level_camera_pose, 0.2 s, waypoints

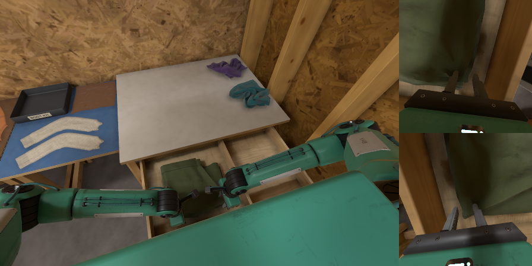R 104 799 236, -13 99 -2, -30 -2 95, 35. L -76 796 179, 14 99 5, 30 1 -95, 35. Base. Head -17 53. Camera 861, 0 80 60, 100 0 0
R526700309487599498470498595035 L481699295514599505530501405035 B500500500 E500500

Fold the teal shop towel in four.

R526698308488599496470500595036 L481697294514599504530499405035
